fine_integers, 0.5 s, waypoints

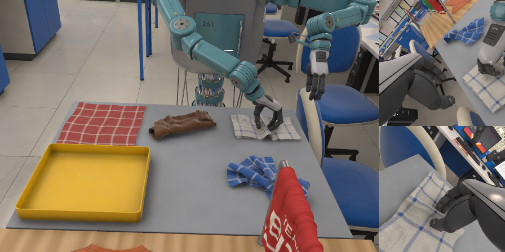R 521 161 16, 0 1 -100, 0 100 1, 23, tips 15 25 125, 21 63 126, 4 65 125. L 502 294 143, 2 0 -100, -100 0 -2, 40, tips 15 -19 124, 21 -74 125, 5 -74 125. Base. Camera 1530 -127 685, -83 2 -56, -1 100 5
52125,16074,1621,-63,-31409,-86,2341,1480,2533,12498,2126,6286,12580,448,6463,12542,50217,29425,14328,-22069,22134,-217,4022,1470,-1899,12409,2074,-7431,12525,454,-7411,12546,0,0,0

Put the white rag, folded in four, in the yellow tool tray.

52125,16762,1436,-66,-31406,-117,0,1552,3835,12414,2129,5023,12510,449,5489,12546,50228,29423,14275,-22072,22137,-216,3975,1540,-1822,12403,2070,-7436,12525,457,-7430,12552,-21,-2,2
